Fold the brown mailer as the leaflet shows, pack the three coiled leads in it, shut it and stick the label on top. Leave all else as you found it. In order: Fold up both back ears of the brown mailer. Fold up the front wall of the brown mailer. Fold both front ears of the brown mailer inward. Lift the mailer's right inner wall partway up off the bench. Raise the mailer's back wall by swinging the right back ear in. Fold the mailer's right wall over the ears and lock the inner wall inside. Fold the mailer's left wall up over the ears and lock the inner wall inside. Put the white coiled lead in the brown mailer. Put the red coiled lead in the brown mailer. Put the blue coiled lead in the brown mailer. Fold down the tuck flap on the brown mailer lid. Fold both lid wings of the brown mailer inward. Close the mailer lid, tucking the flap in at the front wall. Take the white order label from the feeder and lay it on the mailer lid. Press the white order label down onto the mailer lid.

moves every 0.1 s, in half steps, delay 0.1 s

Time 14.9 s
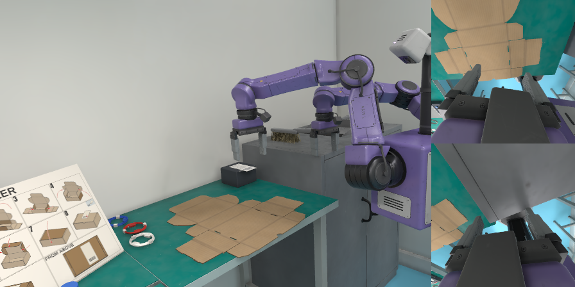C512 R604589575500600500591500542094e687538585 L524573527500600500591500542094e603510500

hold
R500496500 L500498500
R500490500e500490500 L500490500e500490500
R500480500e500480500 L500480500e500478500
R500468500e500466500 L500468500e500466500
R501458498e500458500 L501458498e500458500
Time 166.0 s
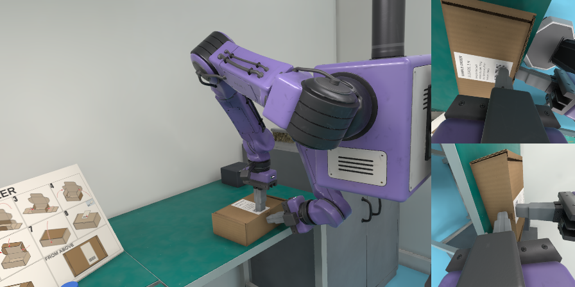C512 R532613489434537566474407527000e568531510 L527608494497600503570504429000e501491442

R546462505491500492500 L489446500501500498508e482474471
R556448533487500486527e533430560 L477432497503500499515e477466457
R559440556481500479500e554398578 L462434486504500500500e469462445
R556438568477502477517e575380583 L448442475504500500532
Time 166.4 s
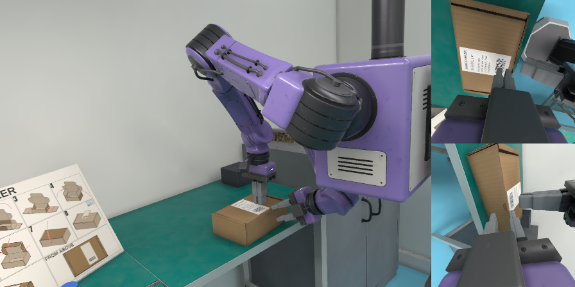C512 R540606491437546563468411532030e573520520 L525598493498600504570504429024e497486435

R546440576474502474500e602362581 L437450469507500499500
R534444582471502470518e632358572 L433454464507500499519
R521450587470500468500 L433454464507500499500
R518450590468500469518 L434454465507500499519
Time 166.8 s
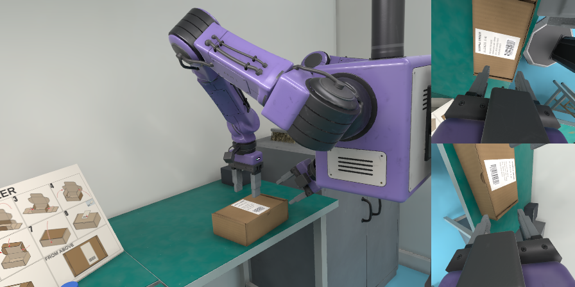C512 R549595506448566554454425547065e595495533 L513589488499600509570507429063e490480421

R518450590468500469500 L436456466507500499500
R516450585468500469511 L438458467507502499513
R512456573472498473500 L444462469
R508464558476498479500e578466486 L452468475504500500500
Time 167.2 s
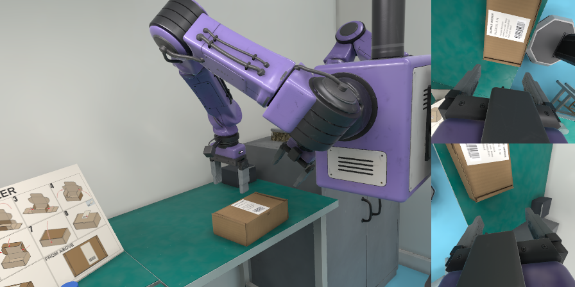C512 R552586522463584539441446560094e623479534 L502581482500599513570509429094e484478406

R505478535486500487500 L470482485
R502490516 L487492494
R500498504499500497500 L498498499500500500500
L500500500
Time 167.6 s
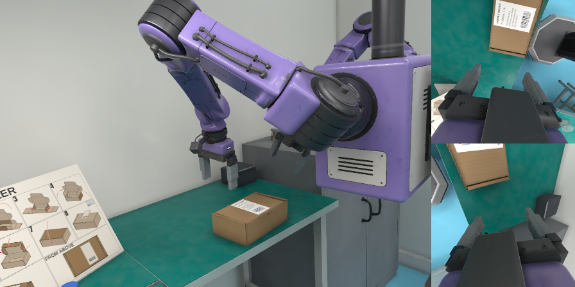C512 R553582528469590531437456564094e629477533 L496577479500599515570511429094e483478401

R500500500
hold
hold
hold
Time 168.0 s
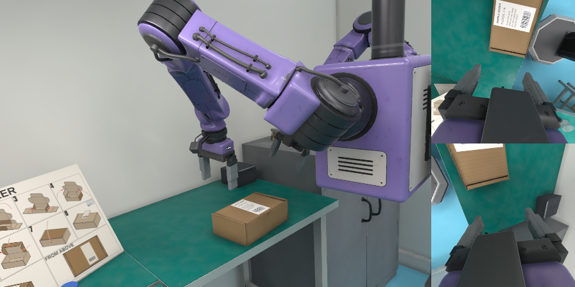C512 R553582528469590531437456564094e629477533 L496577479500599515570511429094e483478401

hold
hold
hold
hold
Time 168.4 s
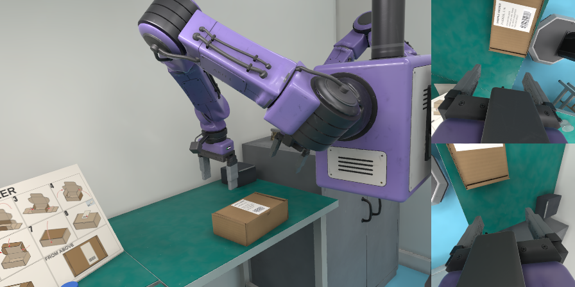C512 R553582529469590531437456564094e629477533 L496577479500599515570511429094e483478401

hold
hold
hold
hold
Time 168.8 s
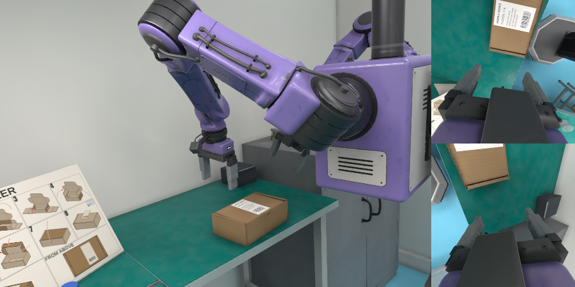C512 R553582528469590531437456564094e629477533 L496577479500599515570511429094e483478401

done
